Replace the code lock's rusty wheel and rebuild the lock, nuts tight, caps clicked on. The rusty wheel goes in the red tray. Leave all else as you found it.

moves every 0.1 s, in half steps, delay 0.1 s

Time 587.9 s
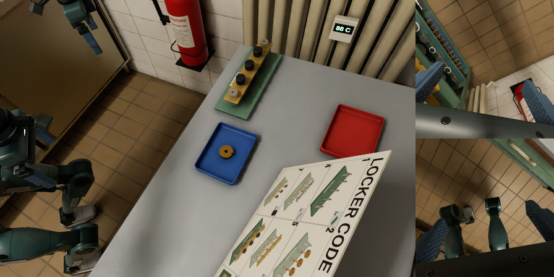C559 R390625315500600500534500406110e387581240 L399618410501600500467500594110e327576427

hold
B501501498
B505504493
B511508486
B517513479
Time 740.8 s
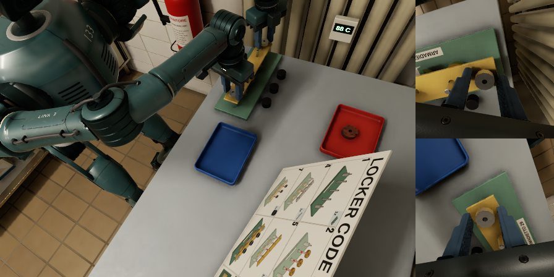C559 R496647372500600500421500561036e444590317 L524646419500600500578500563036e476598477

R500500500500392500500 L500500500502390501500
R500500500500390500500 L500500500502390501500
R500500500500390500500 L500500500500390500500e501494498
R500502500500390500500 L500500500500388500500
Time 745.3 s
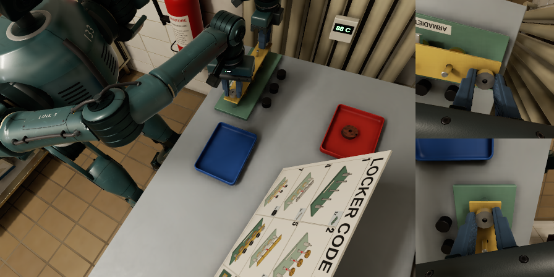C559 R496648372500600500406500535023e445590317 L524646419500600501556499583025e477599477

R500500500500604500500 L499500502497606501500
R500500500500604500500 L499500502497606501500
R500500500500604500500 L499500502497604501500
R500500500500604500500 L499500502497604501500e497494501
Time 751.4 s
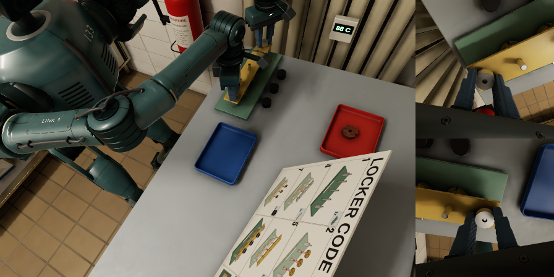C559 R496648372500600500489500401025e445594316 L524647419500600500407500463023e476598478

R500500500500584500500 L500500500500600500500
R500500500500584500500 L500500500498602499500
R500500500500584500500 L500500500498604499500e497496503
R500500500500586500500 L500500500498604499500
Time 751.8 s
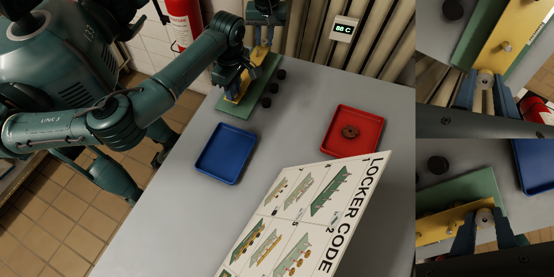C559 R496648372500600500432500427025e445593316 L524647419500600500408500539023e476598477

R500500500500586500500 L500500500498604499500
R500500500500586500500 L500500500498604499500
R500500500500586500500 L500500500498604499500
R500500500500586500500 L500500500497604501500e497494501
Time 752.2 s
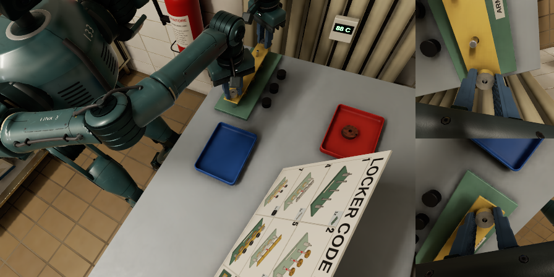C559 R496648371500600500403500475025e445592316 L524647419500600501453500588023e476598477

R500500500500584500500 L500500500497604501500
R500500500500586500500 L499500502498604499500
R502500501500586500500 L499500502498604499500
R502500501500586500500e499490504 L499500502497604501500
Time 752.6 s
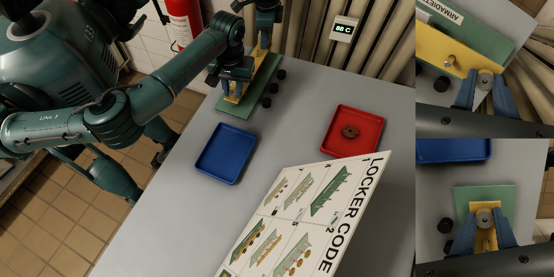C559 R496648371500600500407500538025e445591317 L524647419500600501529499596023e476598477

R502500501500586500500 L499500502497604501500
R502500501500586500500 L499500502497604501500
R502500501500586500500 L499500502497604501500
R502500501500586500500 L499500502497602501500
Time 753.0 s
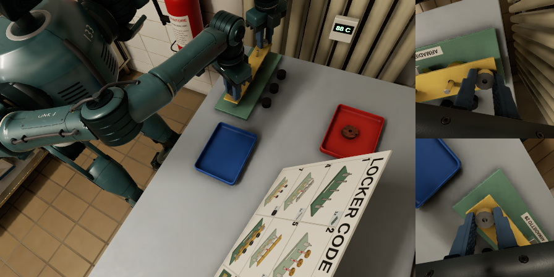C559 R496648372500600500449500586025e444589317 L524647419501600500588499548023e476599477

R502500501500586500500 L499500502499604502500e497496503
R502500501500586500500 L499500502500604500500
R502500501501586498500 L501500503500604500500
R502500501501586498500 L501500503499602502500
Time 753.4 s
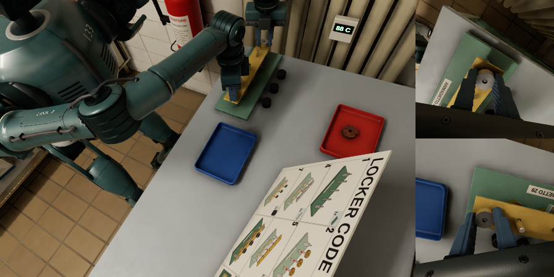C559 R496648372500600500518500598025e444587318 L524647419500600500593500464023e476599477

R502500501500584500500 L501500503497596501500
R502500501500582500500 L501500503498586499500
R502500501500582500500 L501500503500582500500e497494501
R500500500500578500500 L501500503500576500500
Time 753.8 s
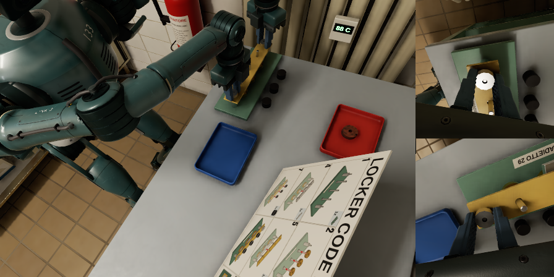C559 R497648371500600500566500575025e444586318 L524647419500600500555500417023e476599477

R500500500500500500500 L500500500500500500500
hold
hold
hold
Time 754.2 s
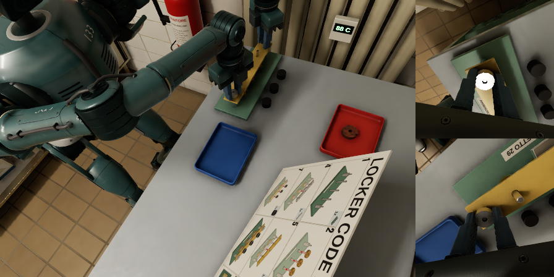C559 R496648371500600500577500563023e444586318 L524647419500600500541500409023e476599477

hold
R500500500500504500500
R500500500500532500500
R500500500500564500500
R500500500500580500500
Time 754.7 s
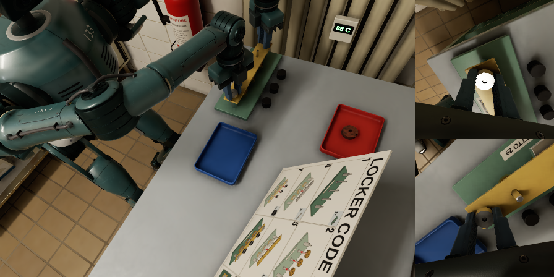C559 R496648371500600500582500557023e444586318 L524647419500600500542500409023e476599477

R502500501500580500500
R500500500500470500500 L500500500500500500500
hold
R500500500500472500500
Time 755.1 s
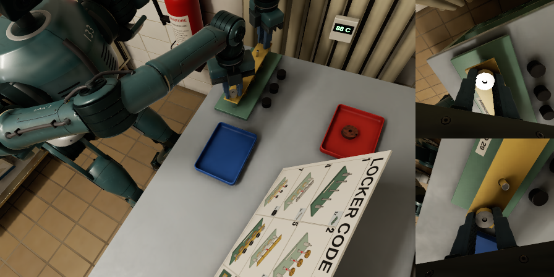C559 R496648371500600500595500532023e444585318 L524647419500600500542500409023e476599477

hold
hold
R500500500500496500515 L500500500500500500517
hold
hold
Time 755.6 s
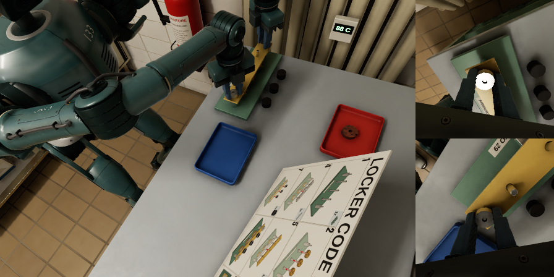C559 R496648371500600500590500543024e444585318 L524647419500600500542500409024e476599477

hold
hold
hold
R500490500 L500490500
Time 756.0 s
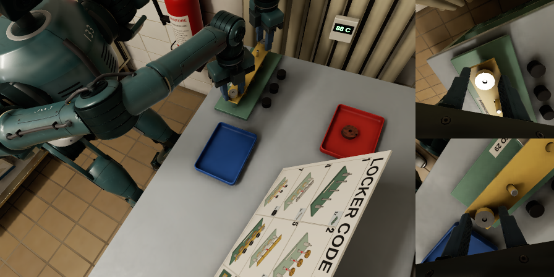C559 R496648371500600500590500544038e444585318 L524647419500600500542500409040e476599477

R500470500 L500472500
R497456491 L501462498500504500500
R493454477 L503464497500512500500
R486462451 L508472488500522500500
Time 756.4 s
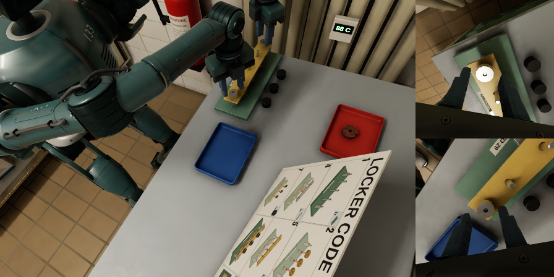C559 R496640369500600500590500544038e442581316 L524640419500600500538500408040e477597477

R478470424 L515478473500532500500
R472476403 L520488462500536500500
R470480396 L524502459500538500500
R470484396 L523514461500538500500
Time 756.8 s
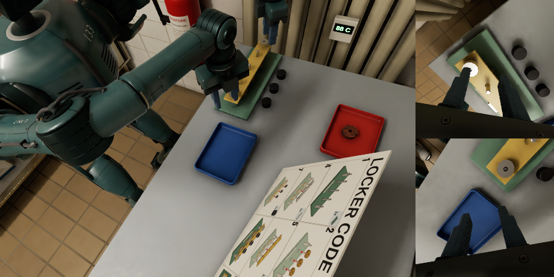C559 R491635353500600500590500544038e439577302 L527637413500600500517500401040e480596472

R471488394 L523522461500538500500
R471490394 L522526463498538499500
R470494396 L519530466499538497500e518498470
R470496398 L518532470501538498500e515502473
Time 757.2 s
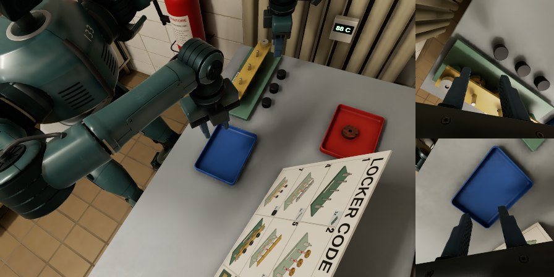C559 R485632330500600500590500544038e429575283 L532642405499600500488500401040e486597464

R470496396 L517534472500538500500e515506471
R471498394 L514538477498536499500e511510480
R470502396 L509536484498532499500e506512489
R472504403 L505532491500524500500
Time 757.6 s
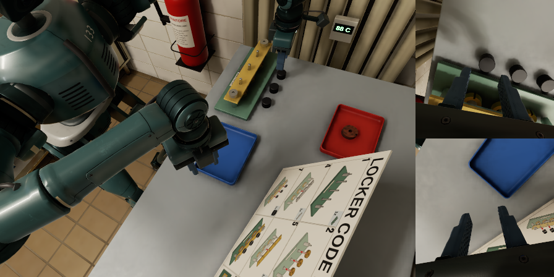C559 R479632307500600500590500544038e416576268 L535650399500600500461500408040e489598459

R475508414500500500500 L501526496500514500500
R481514433 L500520500
R489518456
R494516479
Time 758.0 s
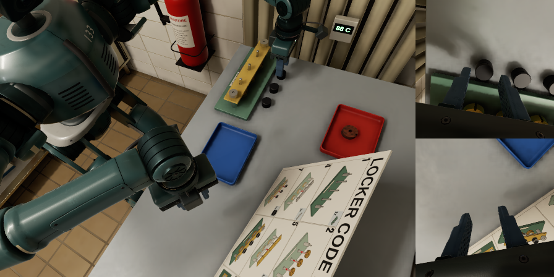C559 R474634291500600500590500544038e406579259 L536655398500600500453500412040e489600458

R496508492
hold
hold
hold
L500516500
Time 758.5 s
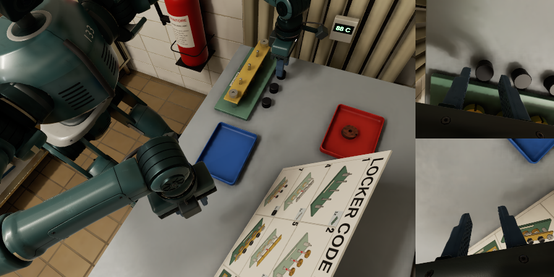C559 R473636289500600500590500544038e404581258 L536655398500600500453500412040e489600458

L497530501
L497532501
L500524500
L500514500
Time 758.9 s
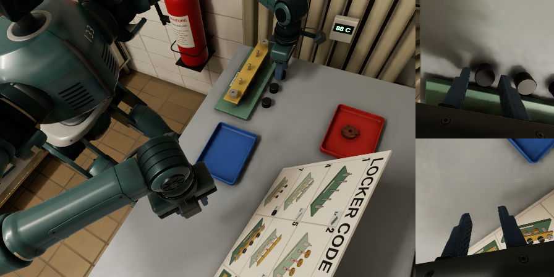C559 R473636289500600500590500544038e404580258 L535660398500600500453500412040e489602458

L500506500
hold
hold
L500500500500502500460
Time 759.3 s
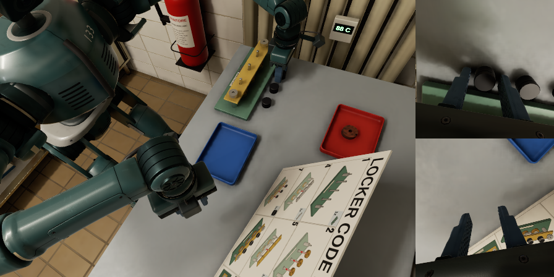C559 R473636289500600500590500544038e404580258 L535662398500600500453500412040e489603458

hold
hold
hold
hold
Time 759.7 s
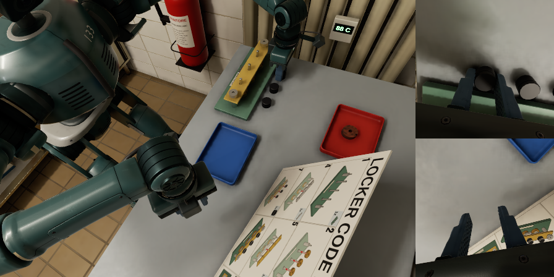C559 R473636289500600500590500544038e404580258 L535662398500600500452500412027e489603458

hold
L500496500
L500478500
L497454501
L490428505
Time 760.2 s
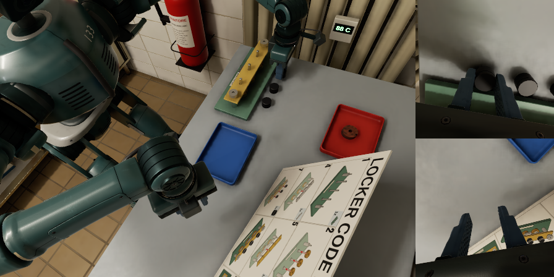C559 R473636289500600500590500544038e404580258 L535657399500600500452500412027e489601458

L479414512500500500500
L462412521
L444428530e473474544
L436456536
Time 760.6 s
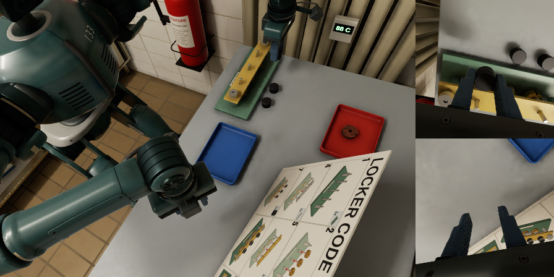C559 R473636289500600500590500544038e404580258 L529641402501600500452500412027e487597462

L437484534
L457508524
L480520510
L492518504
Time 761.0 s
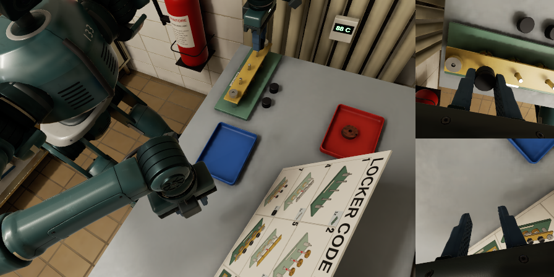C559 R473636289500600500590500544038e404580258 L518639408500600500452500412027e480596472

hold
hold
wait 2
L500502500
L498506499
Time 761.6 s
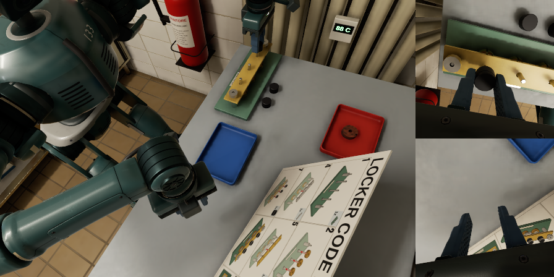C559 R473636289500600500590500544038e404580258 L518640408500600500452500412027e480597473

L498510499
L500510500
L500512500
L500512500
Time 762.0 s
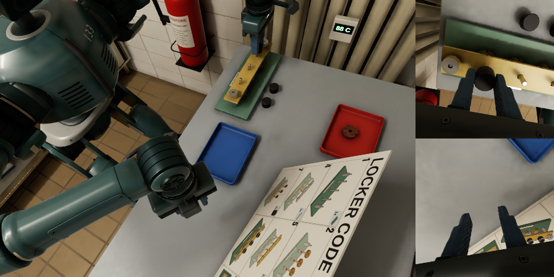C559 R473636289500600500590500544038e404580258 L518642408500600500452500412027e480597473

L500514500
L500510500
L500510500
L500512500
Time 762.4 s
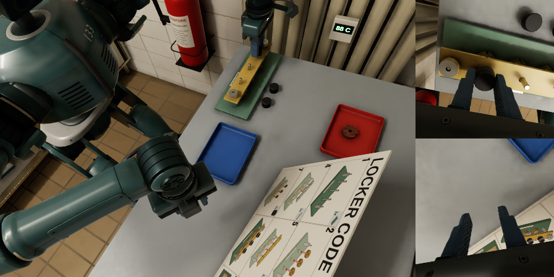C559 R473636289500600500590500544038e404580258 L518644408500600500452500412027e480598473

L500512500
L500516500
L500520500
L500520500
L502502501
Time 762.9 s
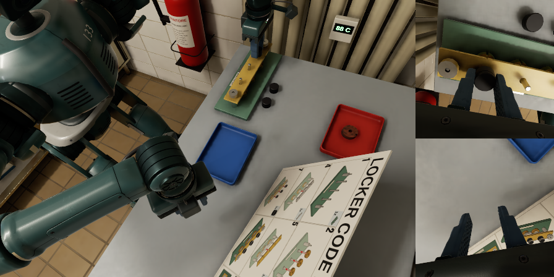C559 R473636289500600500590500544038e404580258 L518645408501600500452500412027e480598473

hold
hold
hold
hold
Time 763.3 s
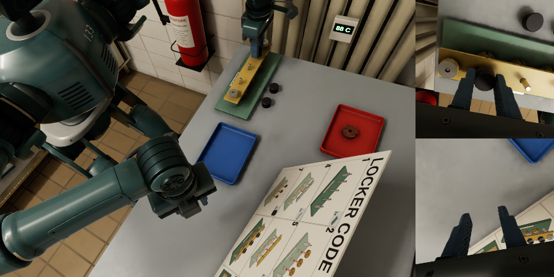C559 R473636289500600500590500544038e404580258 L518645408500600500452500412027e480598473

hold
L500502500
L500500500
L500498500
L500496500
hold
hold
L500500500
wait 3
L500500500500500500513
hold
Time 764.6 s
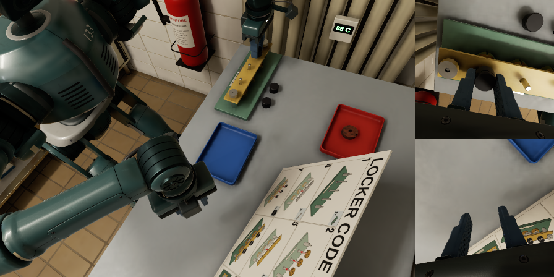C559 R473636289500600500590500544038e404580258 L518645408500600500452500412027e480598473

hold
hold
L500492500
L500474500
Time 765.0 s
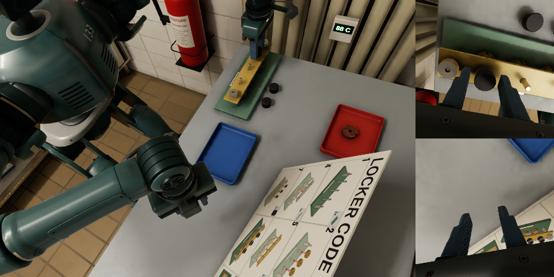C559 R473636289500600500590500544038e404580258 L518645408500600500452500412040e480598473

L502460494
L509458480
L519472462
L530502440
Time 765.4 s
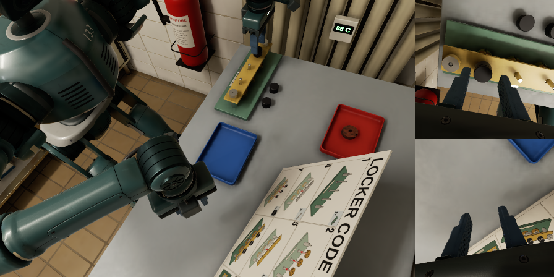C559 R473636289500600500590500544038e404580258 L518638407500600500452500412040e481597471

L536530426
L536550426
L531558436
L521560454e517512461
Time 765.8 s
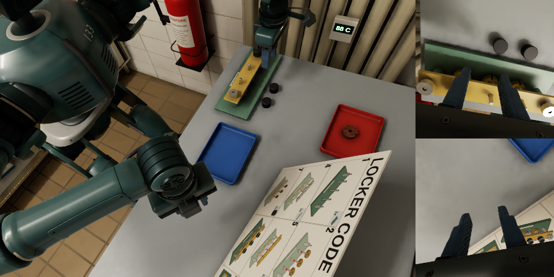C559 R473636289500600500590500544038e404580258 L526644390499600500452500412040e491598454

L513556473
L506542487
L501528496
L500512500
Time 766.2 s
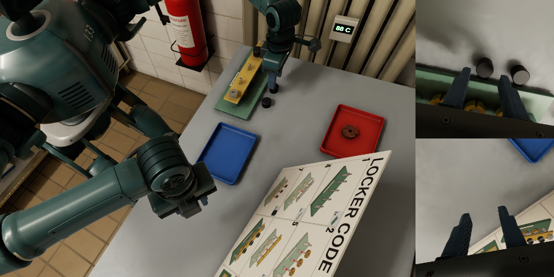C559 R473636289500600500590500544038e404580258 L528654385500600500452500412040e492600451

hold
hold
L500516500
L499530502
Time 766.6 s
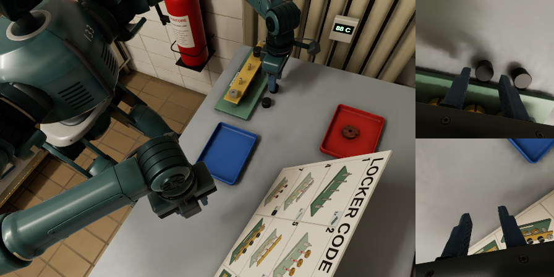C559 R473636289500600500590500544038e404580258 L528655385500600500452500412040e492601451

L499532502
L499524502
L500514500
hold
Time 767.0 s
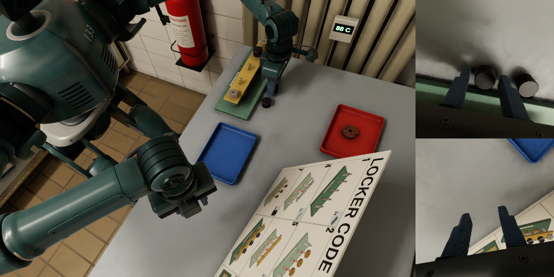C559 R473636289500600500590500544038e404580258 L528661385500600500452500412040e492603451

hold
hold
L500500500500500500460
hold
hold
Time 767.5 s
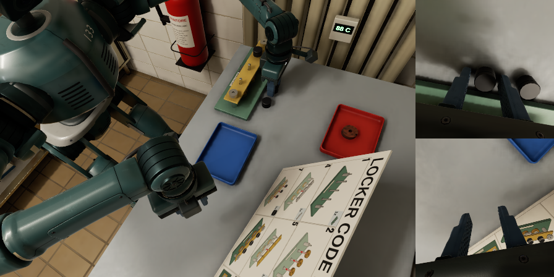C559 R473636289500600500590500544038e404580258 L528662385500600500452500412034e492604451

hold
hold
hold
L500488500
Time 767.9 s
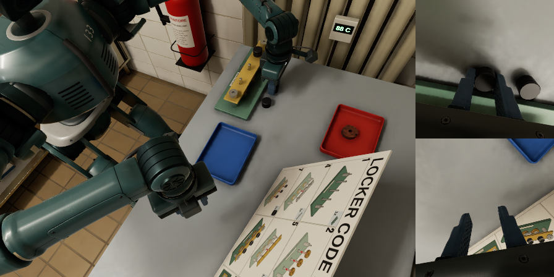C559 R473636289500600500590500544038e404580258 L528662385500600500452500412027e492604451

L500466500
L495438503
L485416508
L467408517e488460525
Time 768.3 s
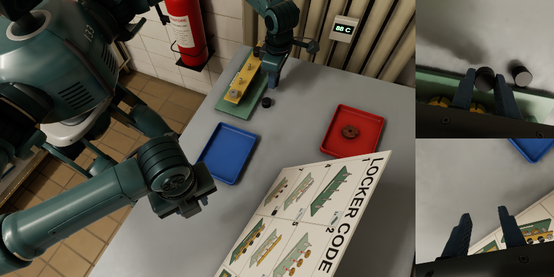C559 R473636289500600500590500544038e404580258 L528652386500600500452500412027e492601452

L449414528
L437438534
L432474535
L445502529
